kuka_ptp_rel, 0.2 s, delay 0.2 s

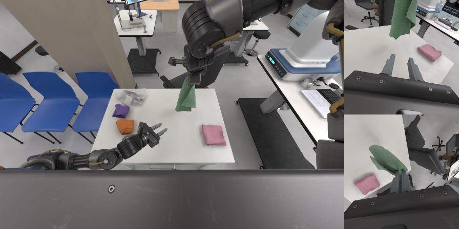R joints 121 6 -116 114 -70 -10 106, 555 -95 1176, 53 -8 -85, 85 0 53, 3. L joints 22 40 -83 128 27 -39 26, 398 54 964, 65 -64 -41, -70 -72 1, 34. Torso joints 861. Base. Camera 120 0 1542, 53 0 -85, 0 -100 0

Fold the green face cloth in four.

R: GRIP(0.0)
